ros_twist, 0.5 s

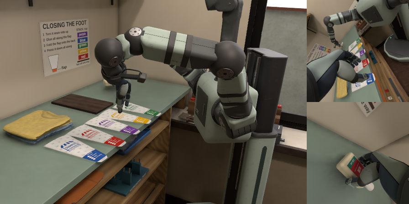R 487 -590 846, 1 -9 -100, 25 -97 9, 54, tips 12 5 105, 18 71 106, 3 72 105, -11 72 102. L 443 236 1024, 3 -3 -100, 28 96 -2, 39, tips 13 -14 105, 18 -65 106, 3 -65 106, -11 -66 102. Base. Camera 462 1020 1331, -13 -93 -35, -99 12 4

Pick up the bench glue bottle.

right_twist: {linear: {x: -0.020, y: 0.104, z: 0.001}, angular: {x: -0.01, y: -0.01, z: -0.70}}
right_gripper: {position: 0.039}
right_thumb: {thumb_x: -0.003, thumb_y: -0.001, thumb_z: 0.000}
right_index: {index_x: 0.000, index_y: 0.000, index_z: 0.000}
right_middle: {middle_x: 0.000, middle_y: 0.000, middle_z: 0.000}
right_ring: {ring_x: 0.000, ring_y: 0.000, ring_z: 0.000}
left_twist: {linear: {x: 0.000, y: 0.001, z: 0.000}, angular: {x: 0.00, y: 0.00, z: 0.00}}
left_gripper: {position: 0.040}
left_thumb: {thumb_x: 0.000, thumb_y: 0.000, thumb_z: 0.000}
left_index: {index_x: 0.000, index_y: 0.000, index_z: 0.000}
left_middle: {middle_x: 0.000, middle_y: 0.000, middle_z: 0.000}
left_ring: {ring_x: 0.000, ring_y: 0.000, ring_z: 0.000}
cmd_vel: {linear: {x: 0.000, y: 0.000}, angular: {z: 0.000}}
